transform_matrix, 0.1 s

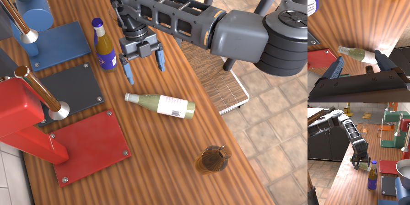R 338 -524 99, 45 1 -89, -4 100 0, 94. Camera 668 -671 706, -35 19 -92, 42 91 3
matrix: -0.891 -0.036 0.453 0.338 -0.034 0.999 0.012 -0.524 -0.453 -0.005 -0.891 0.099; gripper: 0.094

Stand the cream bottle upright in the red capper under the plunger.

matrix: -0.879 -0.166 0.446 0.357 -0.150 0.986 0.072 -0.517 -0.452 -0.004 -0.892 0.100
